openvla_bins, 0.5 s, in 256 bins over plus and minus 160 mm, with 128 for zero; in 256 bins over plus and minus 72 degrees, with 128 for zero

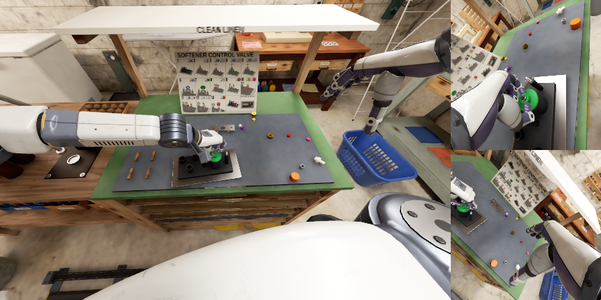R 256 -84 318, 0 61 79, -31 -76 58, 96, tips 15 -12 123, 21 106 124, 4 106 125, -13 107 122, -28 104 102. L -41 22 564, 2 60 80, -73 55 -40, 8, tips 18 -31 106, 18 -63 107, 7 -45 63, -10 -43 56, -22 -42 51. Base. Head -18 53. Camera 1396, 0 -61 -79

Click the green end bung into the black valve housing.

128 128 128 128 128 128 255 128 128 128 128 128 128 128 128 128 128 128 128 128 128 128 127 124 123 128 128 128 0 128 128 128 128 127 129 128 128 128 128 128 128 128 128 128 128 128 128 128 128
